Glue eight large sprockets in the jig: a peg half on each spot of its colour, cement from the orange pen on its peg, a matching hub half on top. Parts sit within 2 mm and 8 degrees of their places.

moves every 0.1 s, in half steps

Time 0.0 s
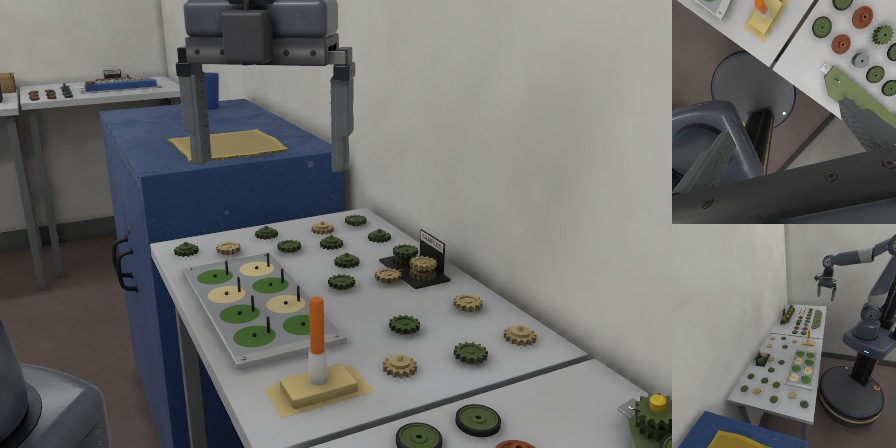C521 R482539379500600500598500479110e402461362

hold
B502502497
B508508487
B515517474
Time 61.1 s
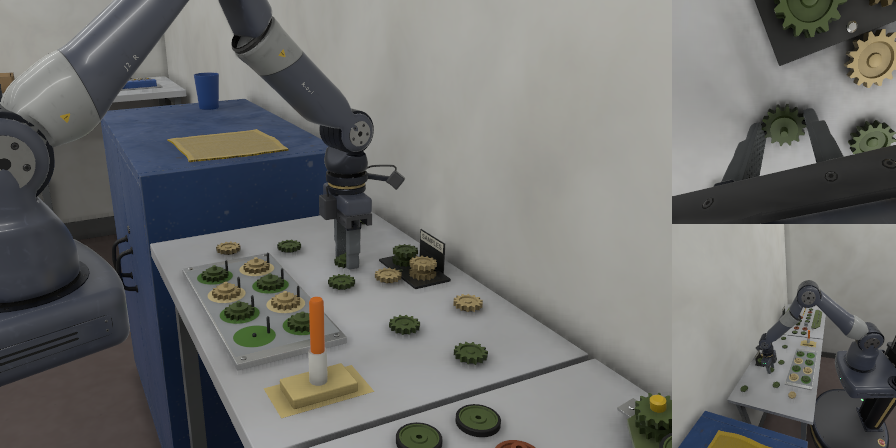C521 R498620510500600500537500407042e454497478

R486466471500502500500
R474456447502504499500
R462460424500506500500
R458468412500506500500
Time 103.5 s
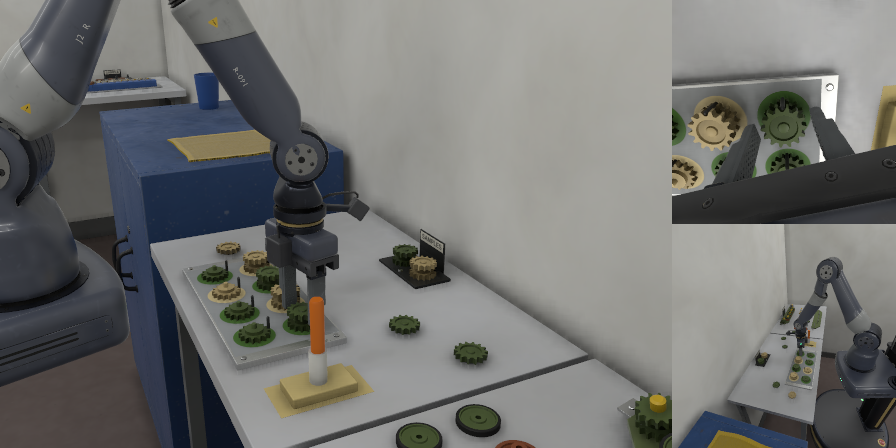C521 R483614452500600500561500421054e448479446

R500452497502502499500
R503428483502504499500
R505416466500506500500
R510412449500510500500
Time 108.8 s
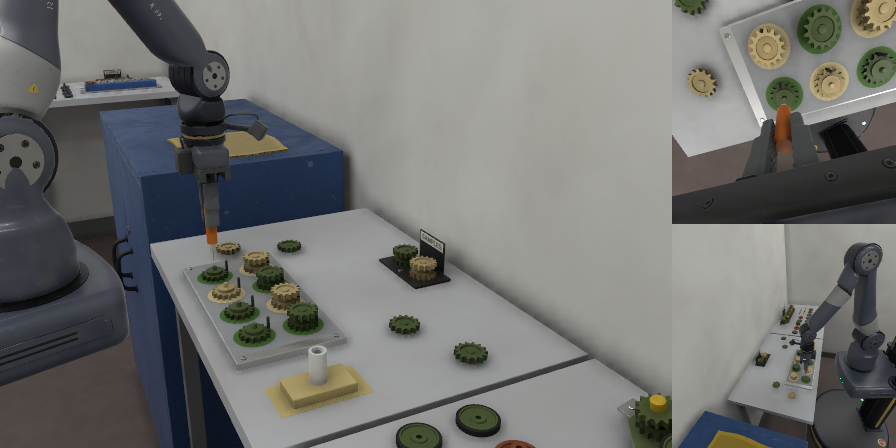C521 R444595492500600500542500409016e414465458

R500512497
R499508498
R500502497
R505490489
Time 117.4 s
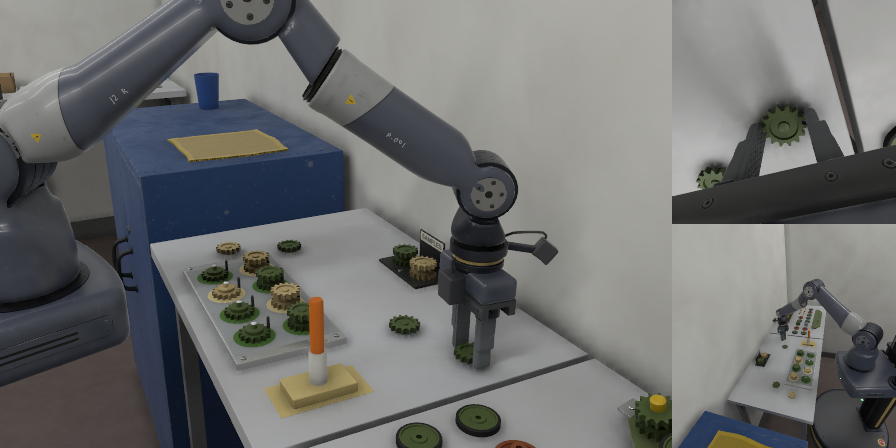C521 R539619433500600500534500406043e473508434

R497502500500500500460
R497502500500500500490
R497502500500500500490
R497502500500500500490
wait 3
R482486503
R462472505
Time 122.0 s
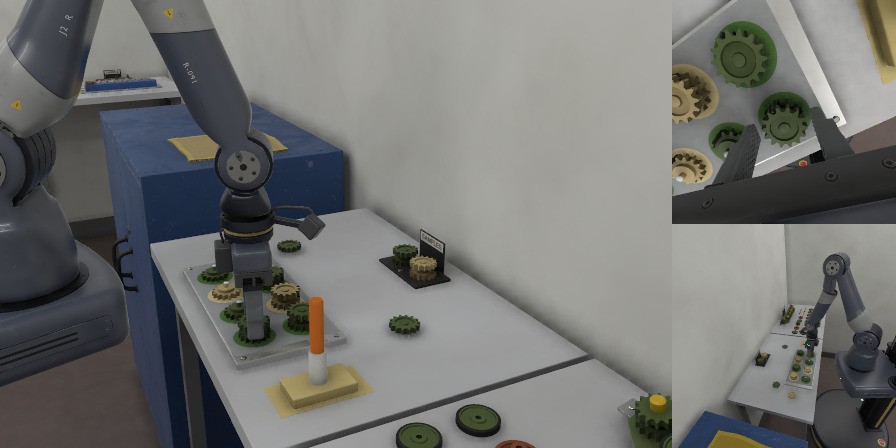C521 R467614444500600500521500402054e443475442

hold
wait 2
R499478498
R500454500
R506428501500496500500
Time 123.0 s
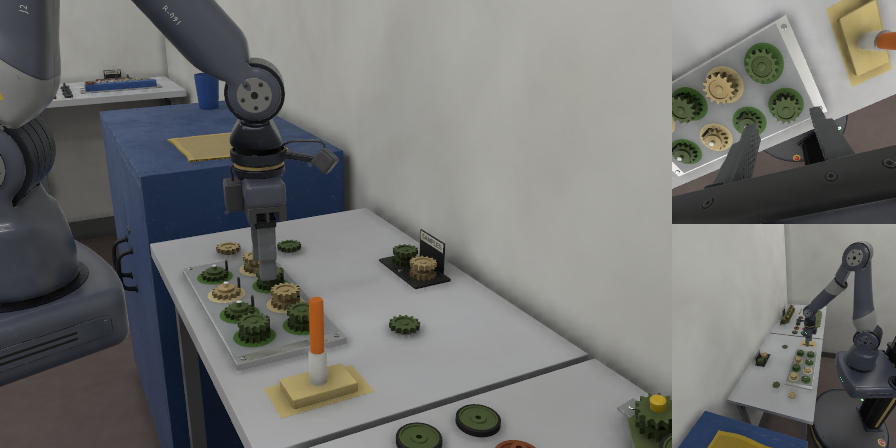C521 R473591445500600500527500404054e423465440

R585466515500490500500
R595496515500490500500
R595518515500492500500
R591534513500492500500
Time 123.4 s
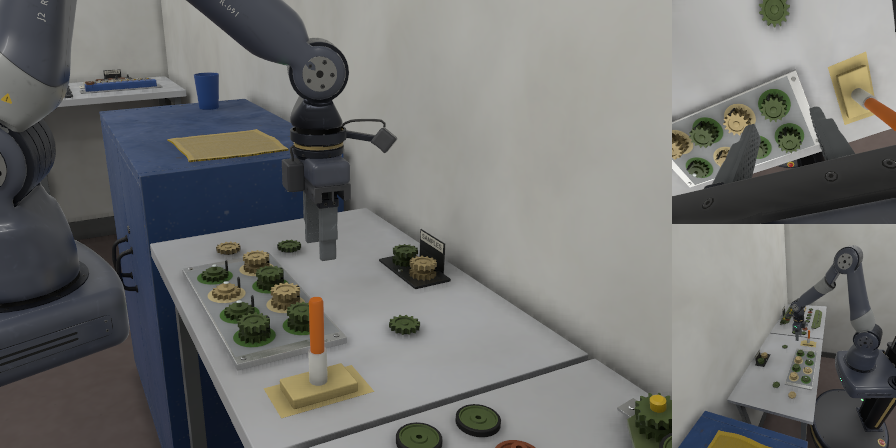C521 R490588448500600500533500406054e434470441

R585544512502490499500
R580554511502490499500
R577560511500490500500
R570568511499490498500
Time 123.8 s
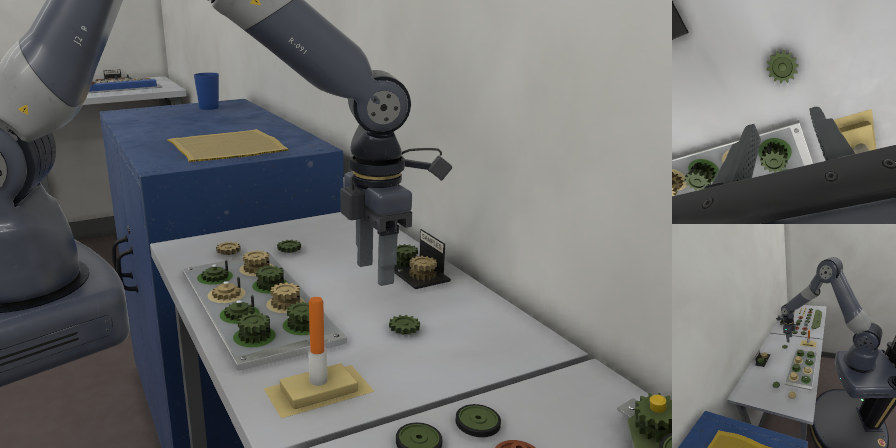C521 R510600451499600500541500409054e451481443

R559572509500492497500
R534564505502494499500
R514552502
R503528500
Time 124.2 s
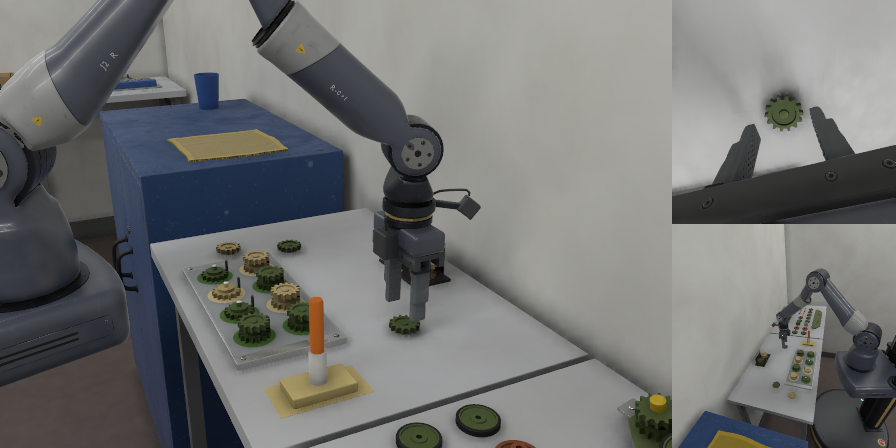C521 R519614452499600500545501411054e463493445

hold
hold
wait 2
R497498500
hold
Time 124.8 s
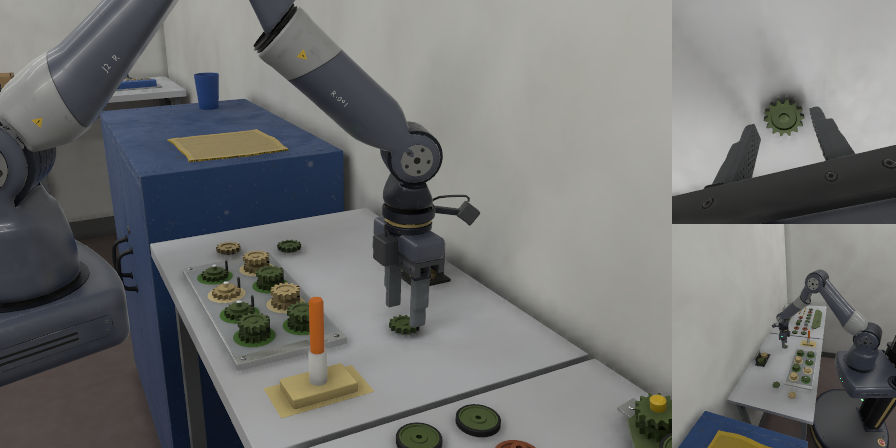C521 R519615452500600500545500411054e463493445

hold
hold
R499514498
R499528498
R497524500
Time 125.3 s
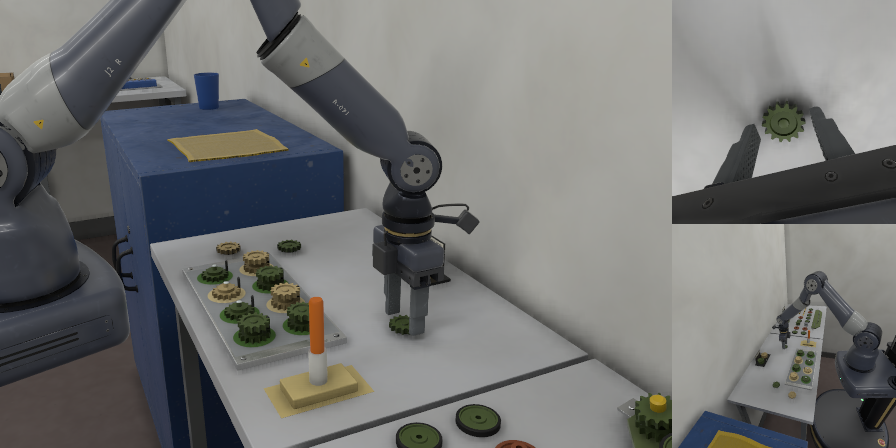C521 R519618452500600500545500411054e465495445

R497512500499500498460
R497506500499500498460
R500504500500500500460
R500500500500500500460
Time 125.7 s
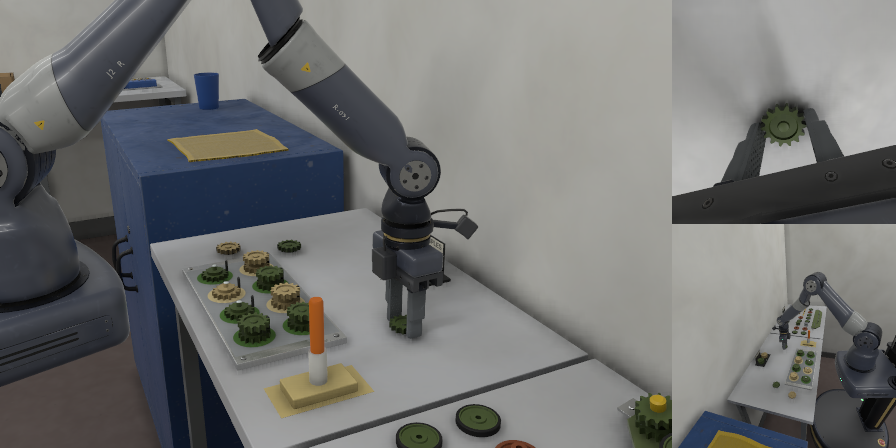C521 R519620452500600500545500411043e465496445

R499500498500500500490
R497500500500500500490
R497500500500500500490
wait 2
R484484502500498500500
R465468503
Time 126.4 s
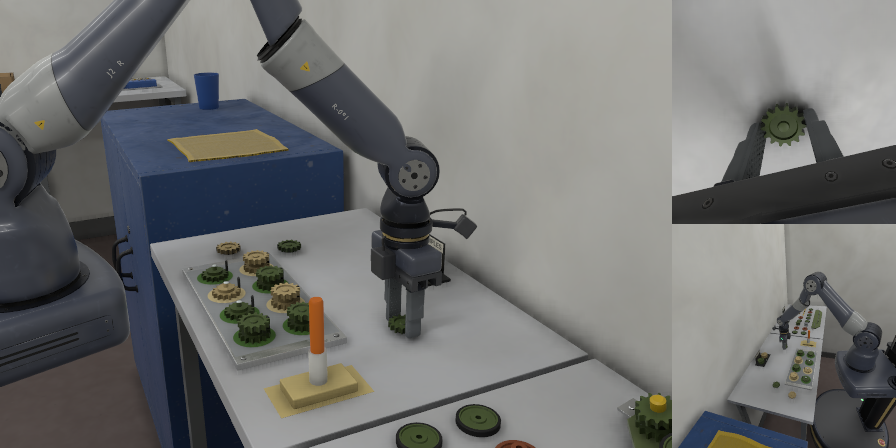C521 R518619452500600500545500411042e464495446

R439460508500494500500
R414462511500492500500
R401466513500490500500
R399470511501490502500
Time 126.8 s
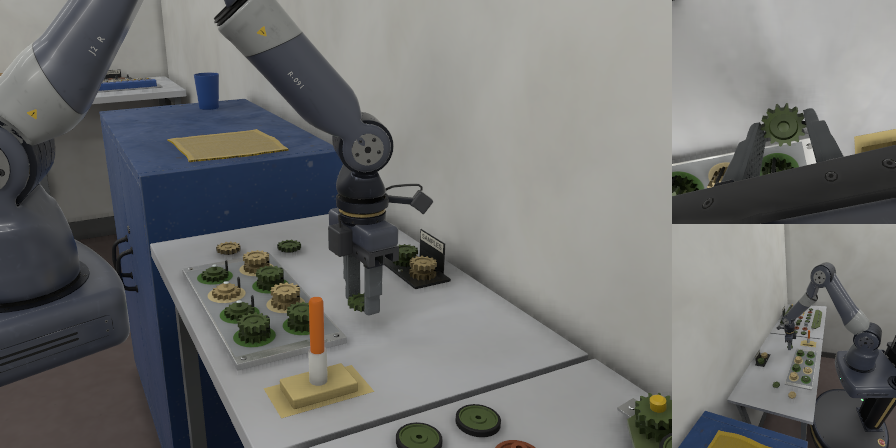C521 R501611455501600500550499413042e453483447

R399474511501490502500
R399478511500490500500
R395482512500490500500
R395486512501490502500
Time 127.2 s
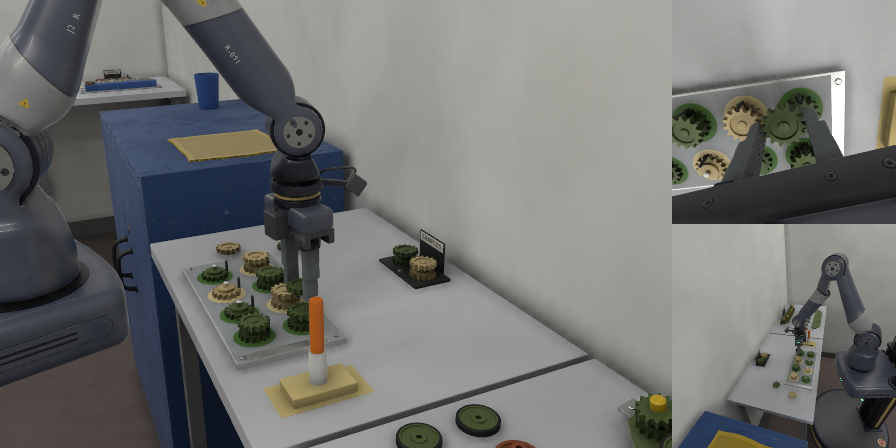C521 R479606457501600500556499417042e440474448

R398492513501492502500
R405500512498492501500
R436516507498494501500
R465528503
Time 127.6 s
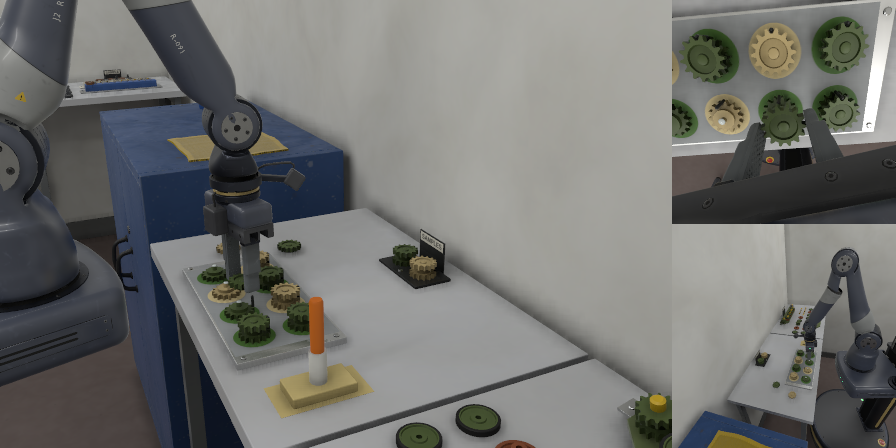C521 R460607460501600499561499421042e432470450

R488522501
R497508500
hold
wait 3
R502500499
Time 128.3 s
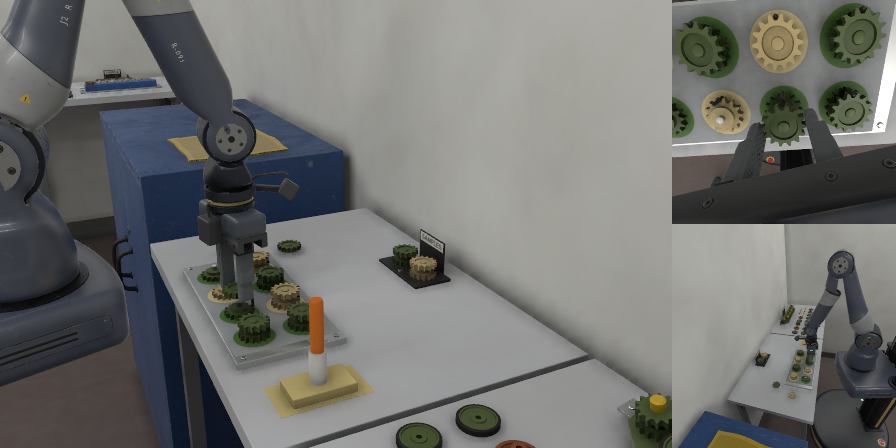C521 R459610460500600500561500421042e434471451

R502502499
hold
hold
hold
R500506500
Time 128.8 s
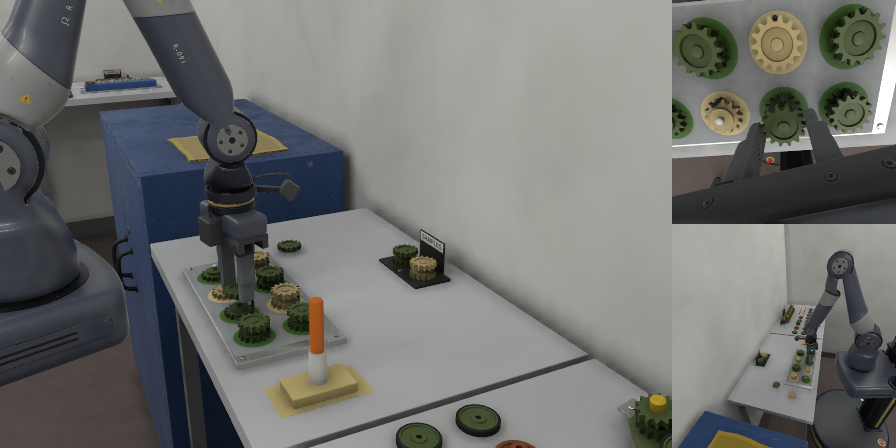C521 R459610460500600500561500421042e435471451

R497512500500498500500
R497516500
R500516500
R500512500
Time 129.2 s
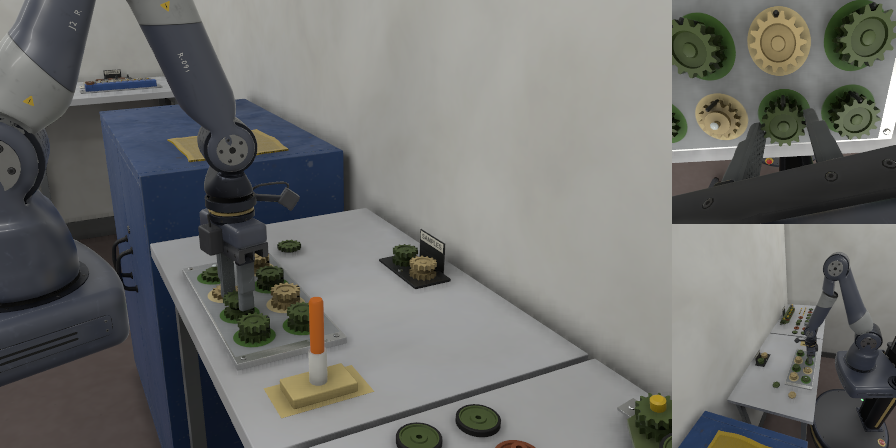C521 R459614460500600499562500421042e438474453

R502506499
hold
R500502500500500500512
hold
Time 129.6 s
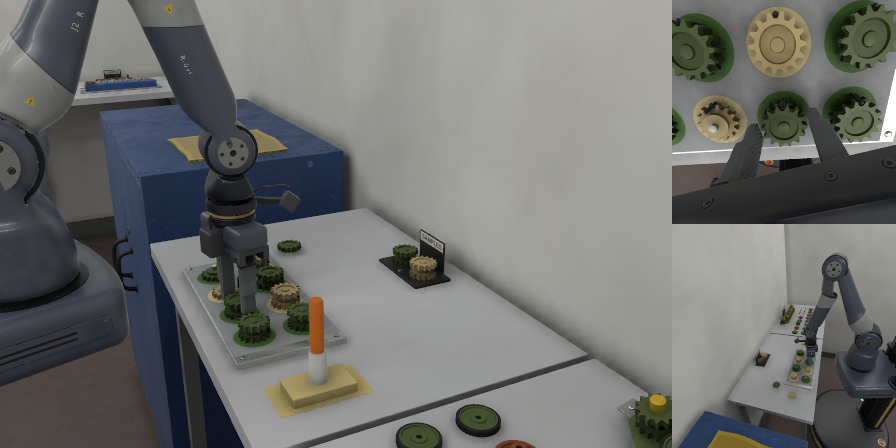C521 R459615460500600499562500421053e439474453

hold
hold
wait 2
R499476498
R500450500
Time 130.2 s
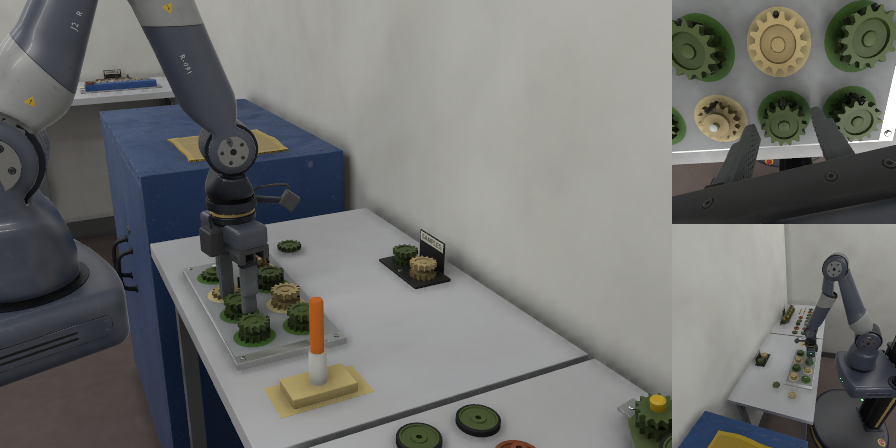C521 R459613460500600499562500421054e437473452

R501424512502502499500
R506410528500504500500
R511416556500504500500
R515438578501506502500
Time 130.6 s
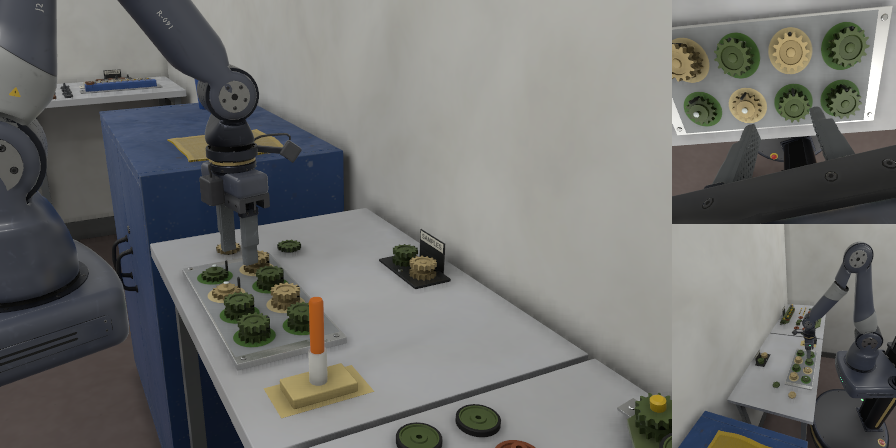C521 R460595466501600500560499420054e420465448

R521458596501506502500
R521478601500506500500
R522494608500506500500
R522506608500506500500
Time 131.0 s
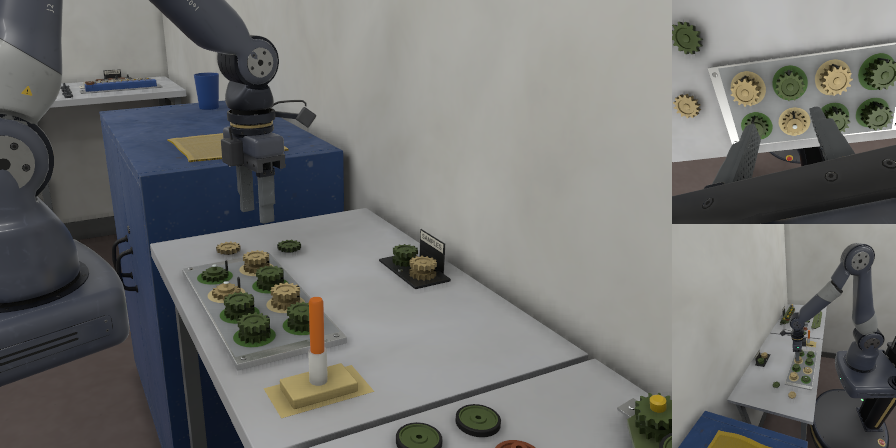C521 R464589488500600499556499417054e420467456

R522518605501506502500
R521530601503506500500
R520544599502506499500
R519554590502506499500
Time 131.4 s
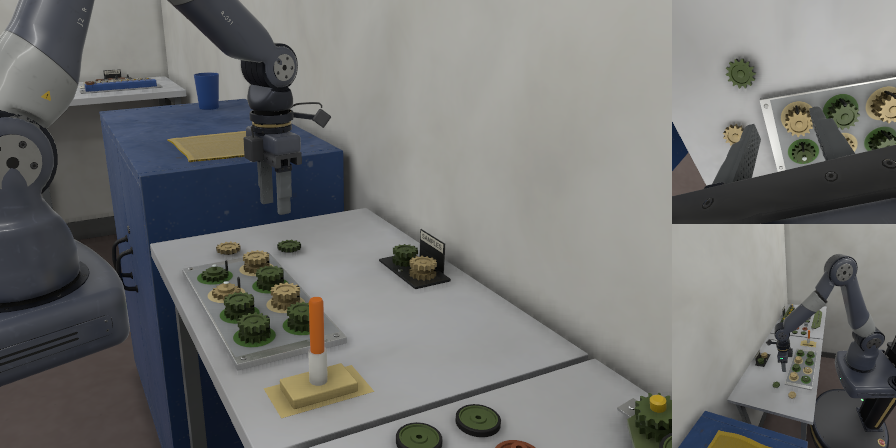C521 R469595511500600499553499415054e428475471

R516568580502506499500
R513578565502506499500
R508572539
R505558516503502500500
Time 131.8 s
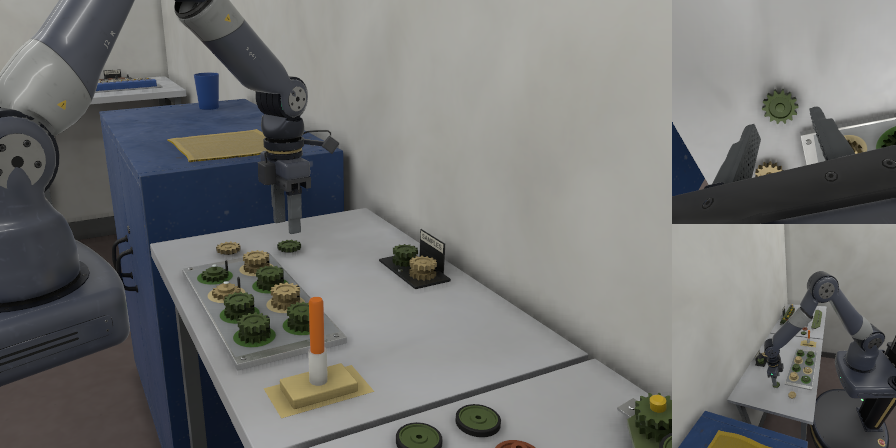C521 R472611525500600499549499413054e436487485

R502530503
R502508499
R500500497500500500500
hold
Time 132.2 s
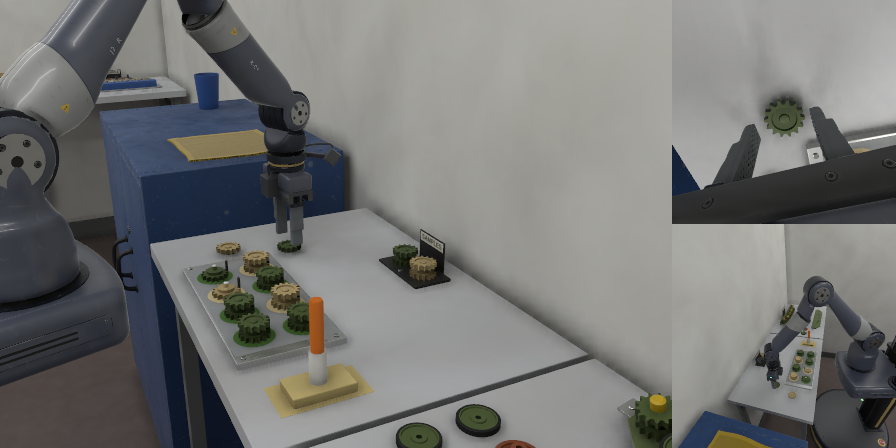C521 R472615526500600500549500413054e438490487

R499498498
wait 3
R498496497
hold
hold
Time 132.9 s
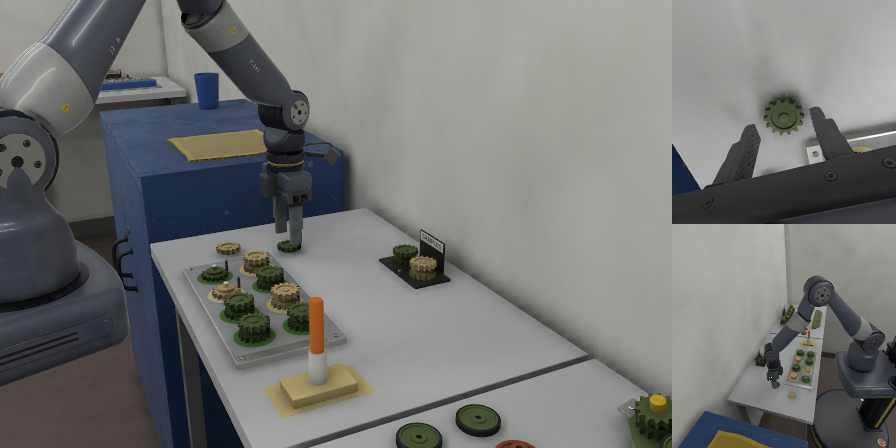C521 R472614525500600500549500413054e438489486

hold
R502514499
R502528499
R500526497
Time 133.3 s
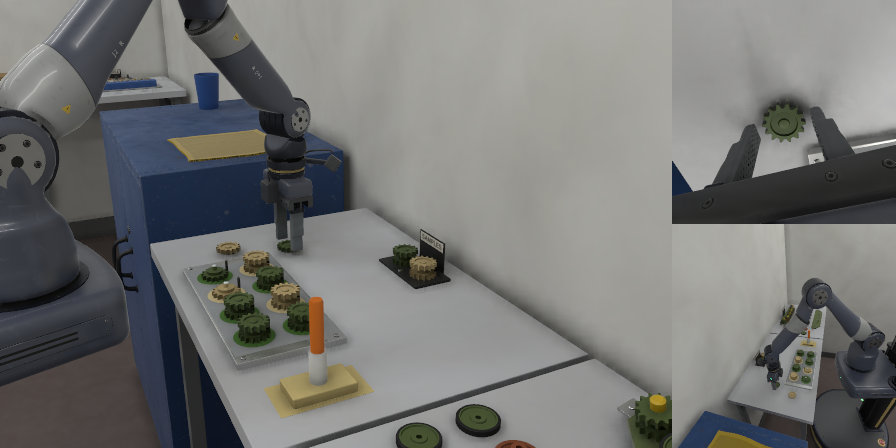C521 R472618526500600500549500413054e439491488

R499512498500500500460
R499506498500500500460
R499504498500500500460
R499502498500500500460
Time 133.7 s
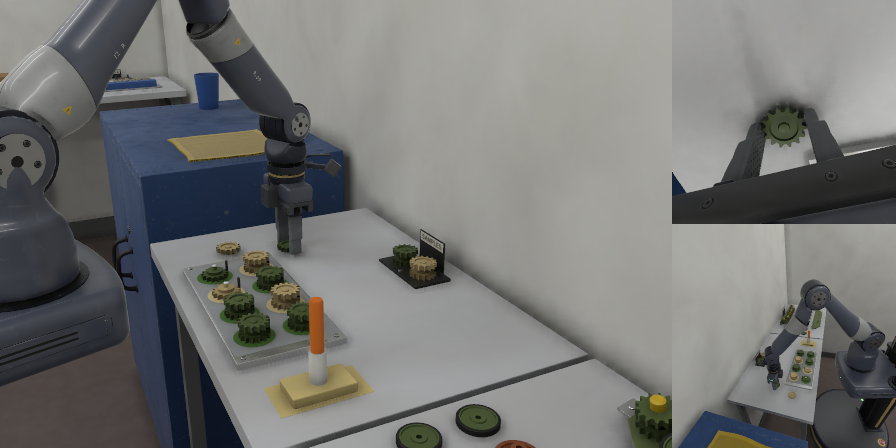C521 R472620526500600500549500413043e440493489

R499500498500500500490
R500500497500500500490
R500500497500500500490
hold
R499500498
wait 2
R492484489
R481468477502498499500
R465456459502494499500
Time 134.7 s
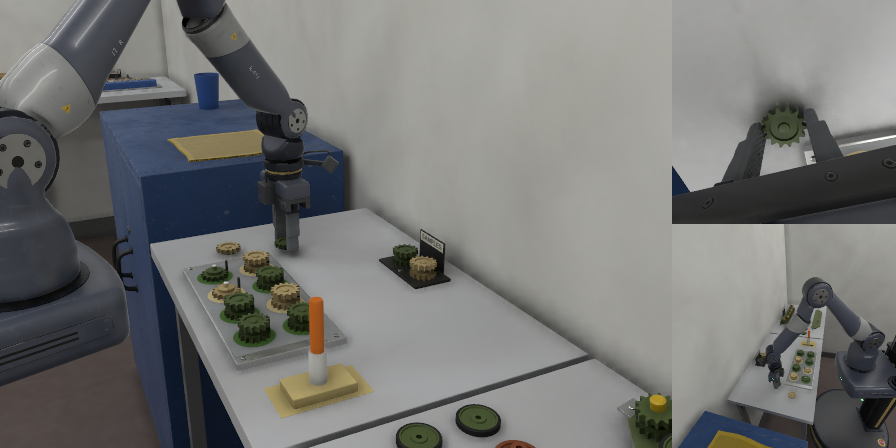C521 R470617523500600500549500413042e438489486

R452456441500492500500
R445460431500490500500
R443468428500490500500
R440472428498490501500
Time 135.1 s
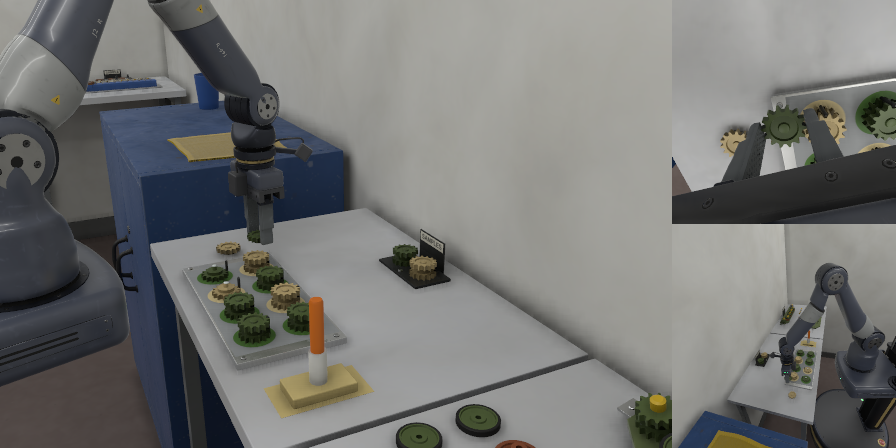C521 R459609510501600501555500417042e430478477

R440478428498490501500
R441486429500492500500
R441496429500492500500
R459514451498494501500
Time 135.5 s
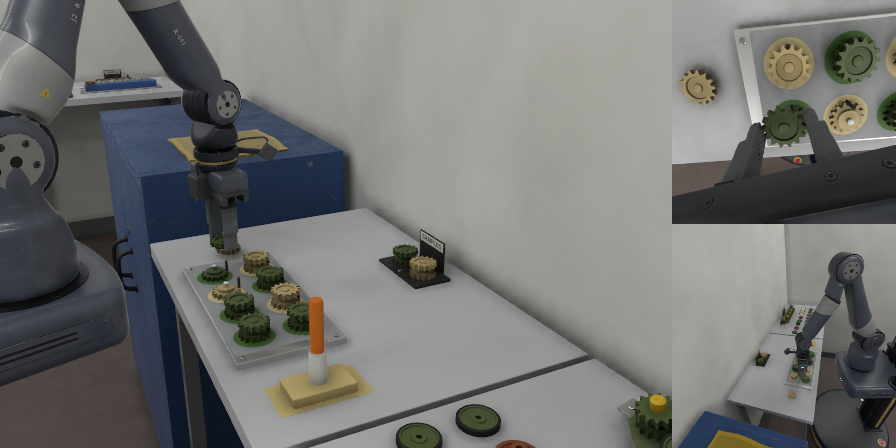C521 R446606495501600500561500420042e422471468

R482528476
R497522492
R499508498
R500500500
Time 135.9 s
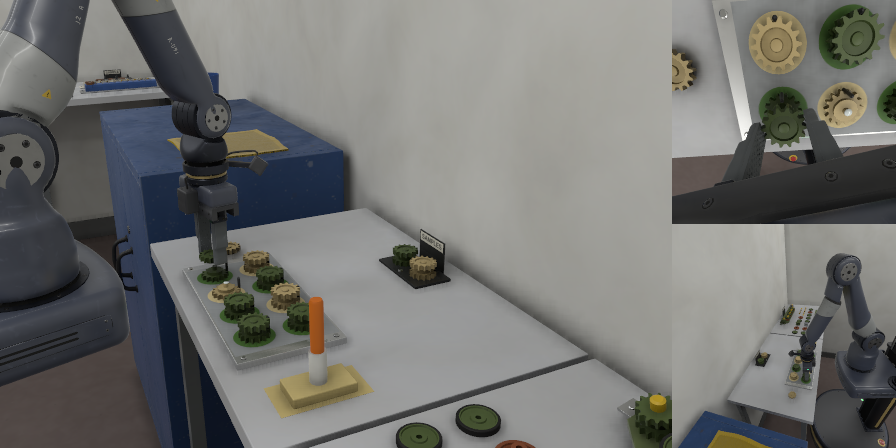C521 R444610492500600499561500421042e424472470

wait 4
R502500499
hold
R500500500
hold
hold
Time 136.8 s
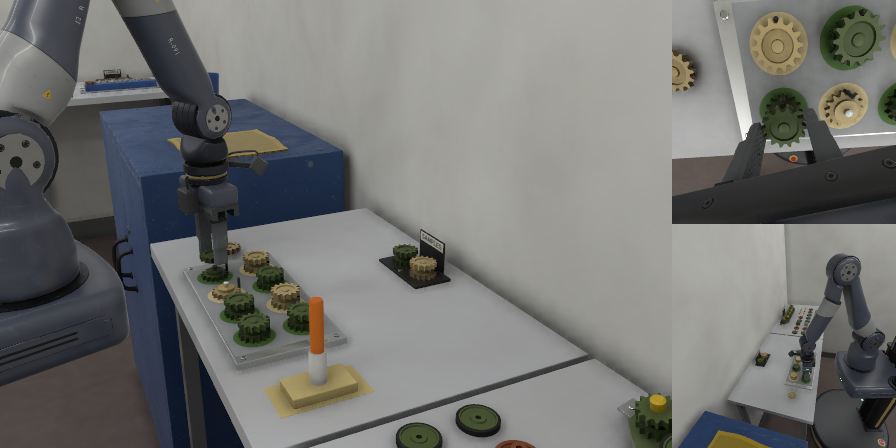C521 R444610492500600500561500421042e424473470

R499506498
R499514498
R500518500
R502516499
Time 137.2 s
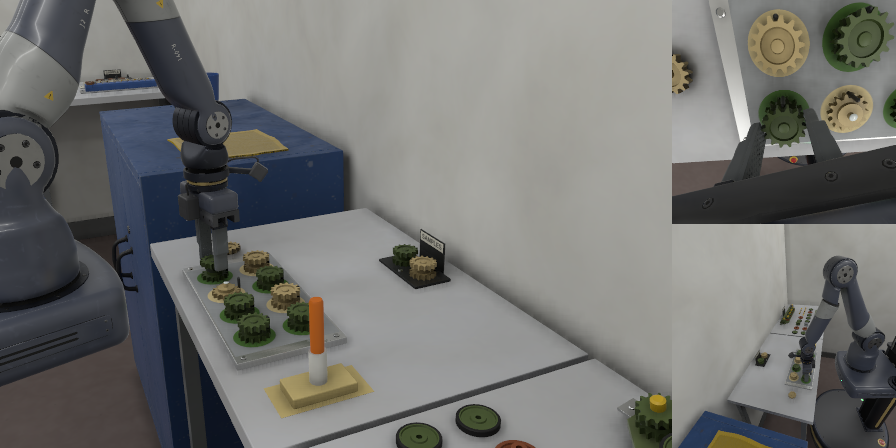C521 R444613492500600500561500421042e426474472

R502510499
R499506498
hold
R499502498500498500512
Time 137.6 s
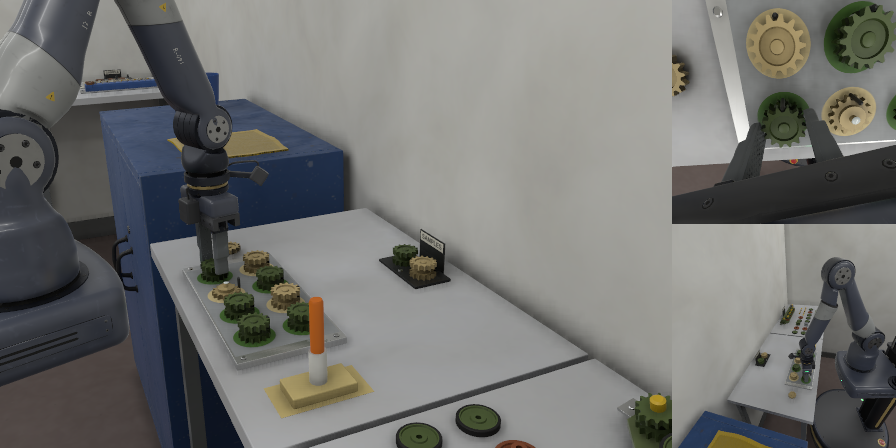C521 R444614492500600500562500421042e427475473

hold
hold
hold
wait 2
R500480500
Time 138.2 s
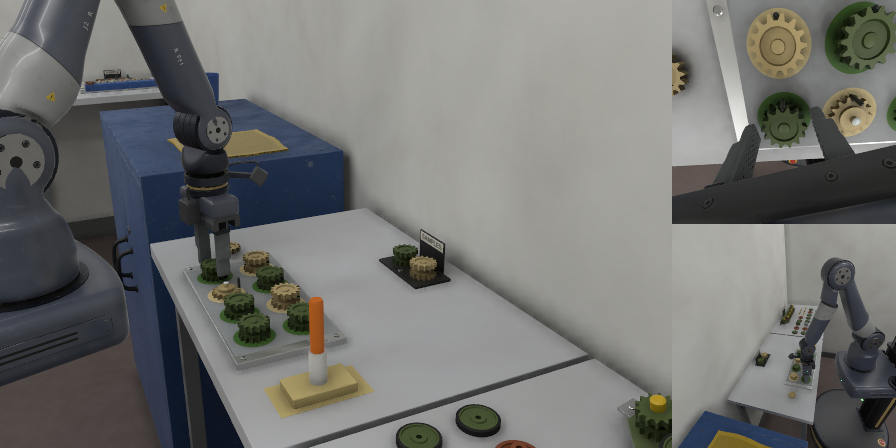C521 R444615492500600499562500422054e427475474

R500460503
R499440518500502500500
R501434539500504500500
R502450563500504500500
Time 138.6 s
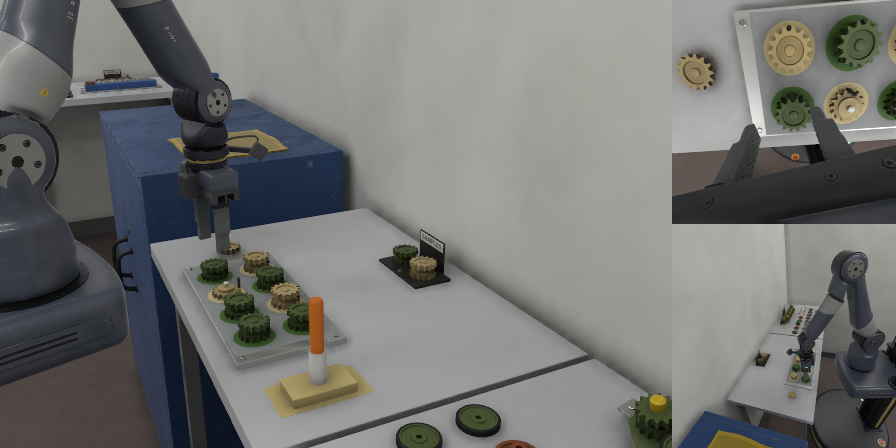C521 R444603497500600500561500421054e419469467

R500478579500504500500
R500504589501504502500
R500524589501504502500
R500544574500504500500
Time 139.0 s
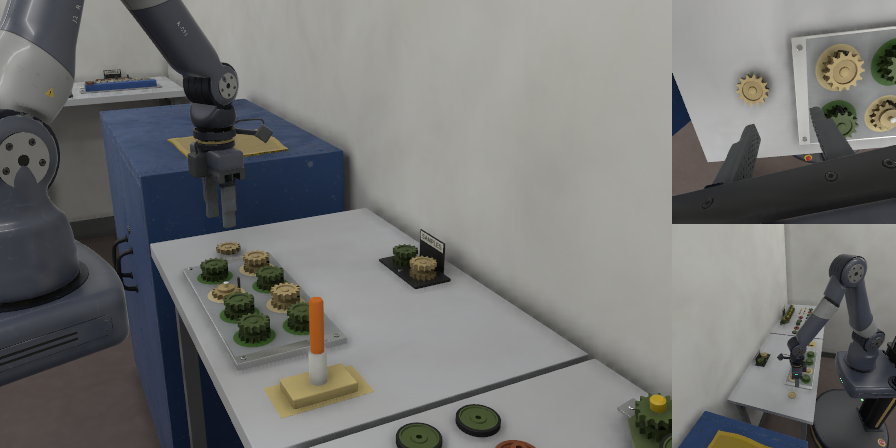C521 R444603515500600499559500419054e419473476

R500556562502504499500
R501556536
R501546512
R500526500
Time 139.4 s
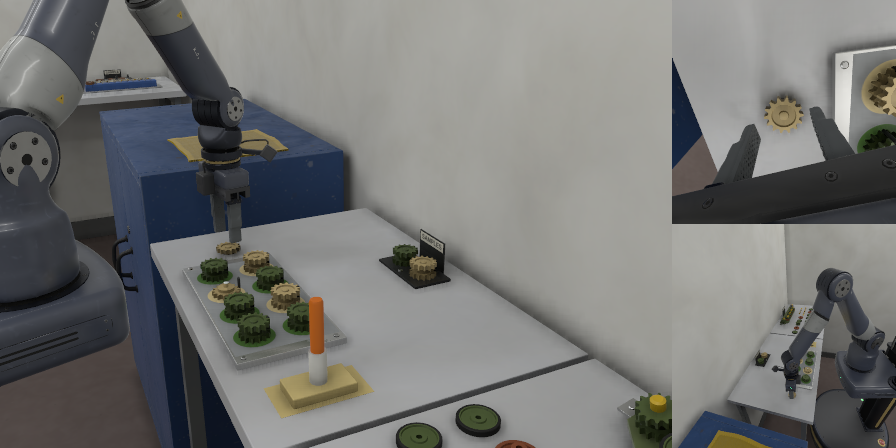C521 R444614524500600500557500418054e423482488

hold
hold
hold
hold
R499514498
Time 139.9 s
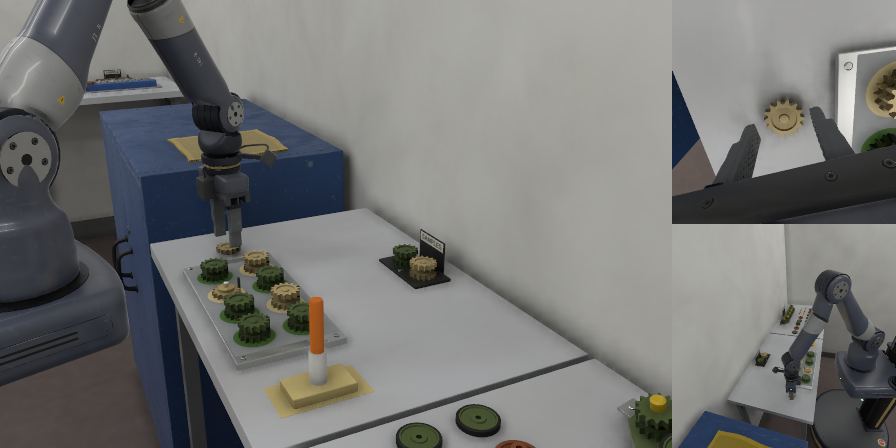C521 R444615524500600500557500418054e424483488

R499526498
R500524497
R500510497500500500460
R500506497500500500460
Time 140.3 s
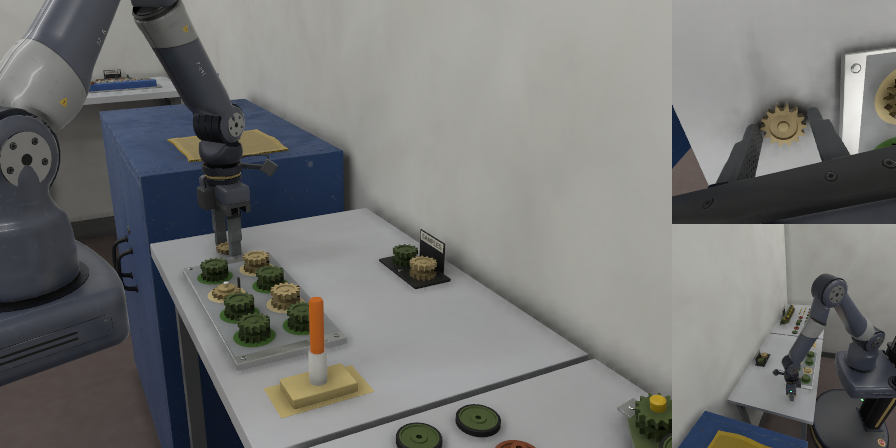C521 R444620524500600500557500418045e425485491

R500504500500500500460
R500502500500500500460
R500502500500500500490
R500502500500500500490
R500502500500500500490
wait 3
R502484489
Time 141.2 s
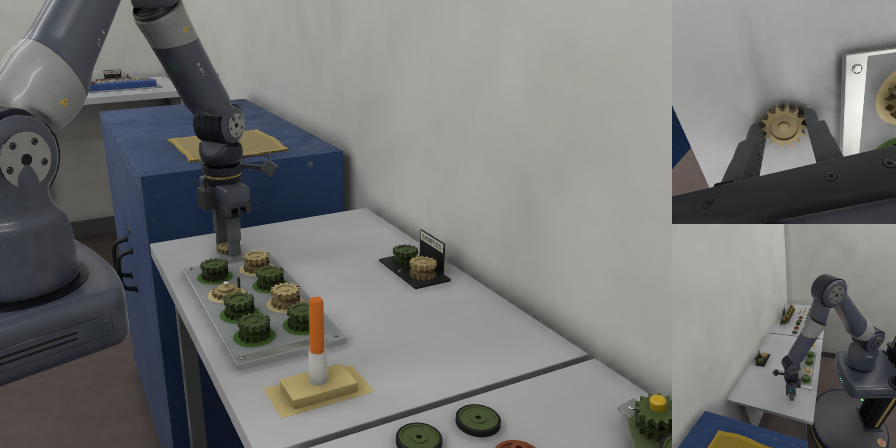C521 R444620524500600500557500418042e426486491

R504464475
R507452448500498500500
R511454423
R513464409500498500500
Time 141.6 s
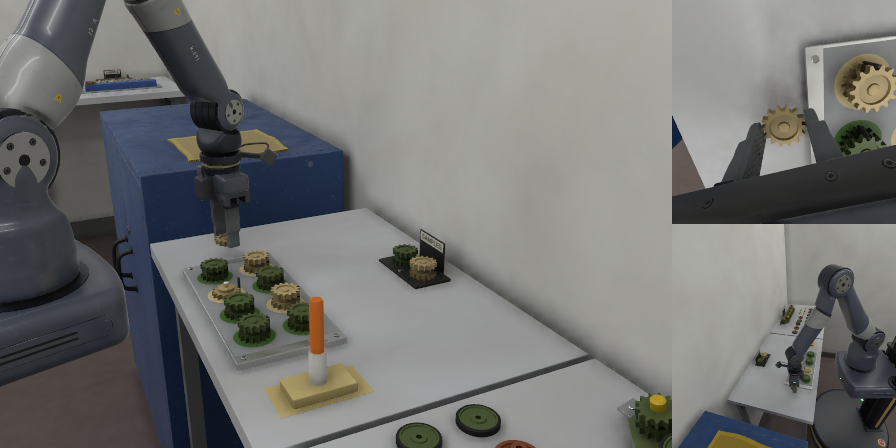C521 R446612514500600500558500418042e424478481

R515472402500496500500
R514482403500496500500
R515488402500496500500
R515496402
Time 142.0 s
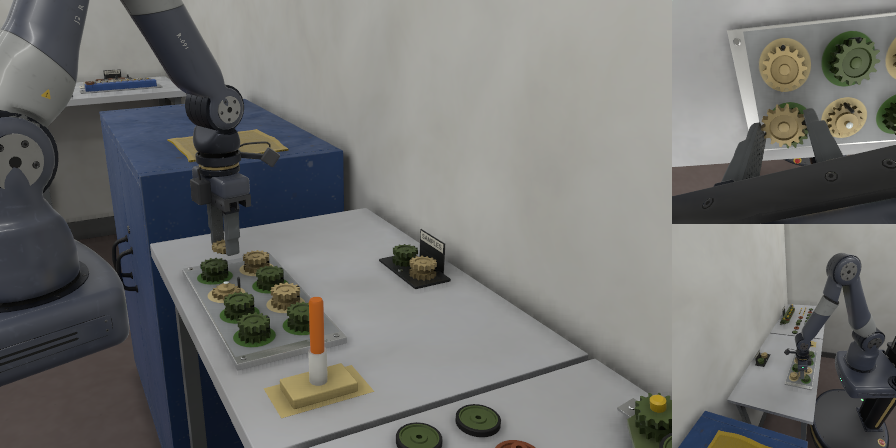C521 R449607493500600501560501420042e425472468

R515502405499498498500
R509512424499498498500
R506518451498498501500
R504514475498498501500
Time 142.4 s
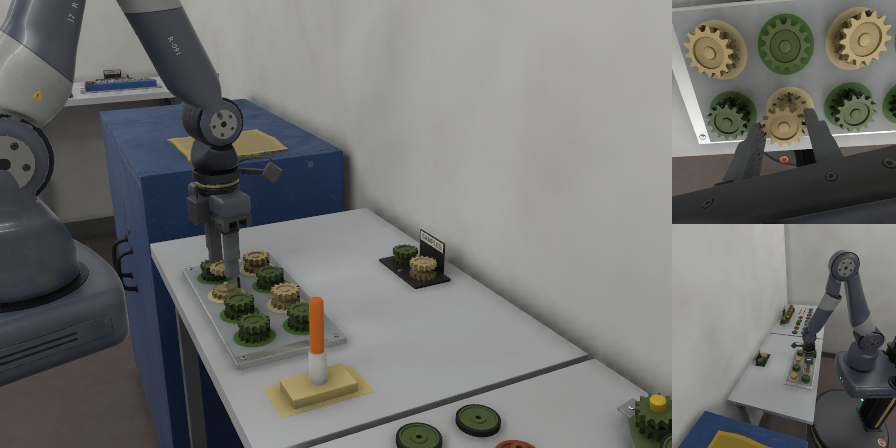C521 R451609477500600500561500421042e429471461

R501504492
hold
hold
R500506500
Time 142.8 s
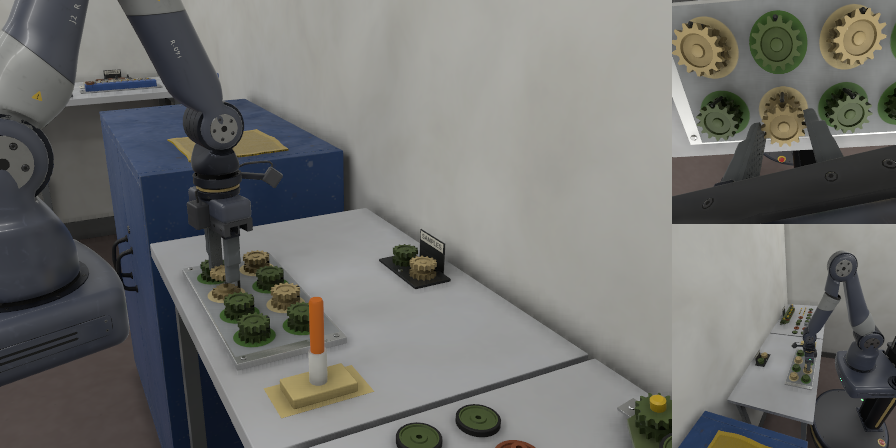C521 R452610476500600500562500421042e430471461

R500514500
R500518500
R501516502
R500510500
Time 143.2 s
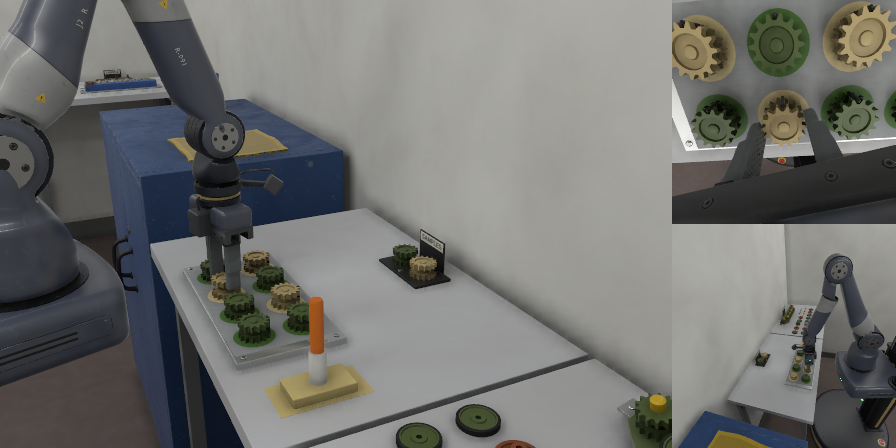C521 R452614476500600500562500421042e433474463

R500506500
hold
R499502498500500500512
hold
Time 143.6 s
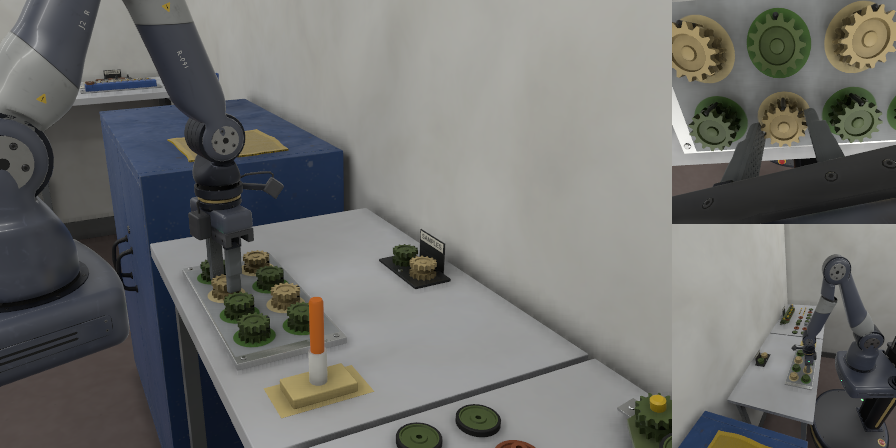C521 R452614476500600500562500421048e434474464

hold
hold
hold
hold
R500478500
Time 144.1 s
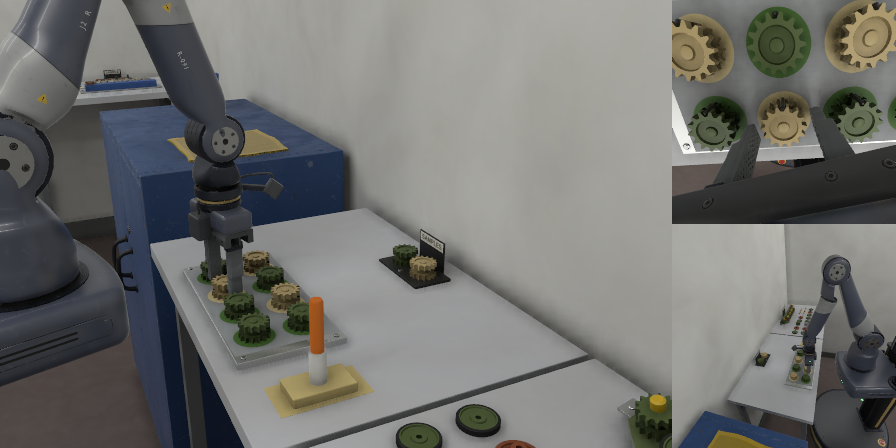C521 R452614476500600500562500421054e434474464

R502454499500500500526
R503428498
R508408497
R511402495
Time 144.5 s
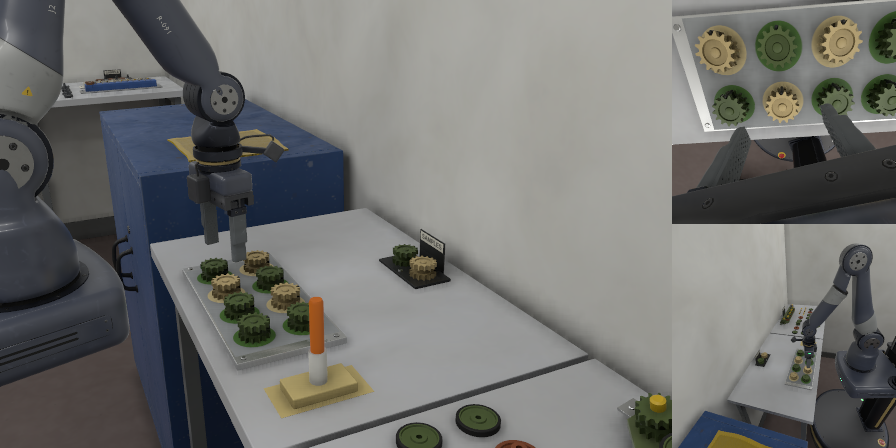C521 R453597476500600500562500421080e421466455

R512404493
R512422496
R509444496
R506472498
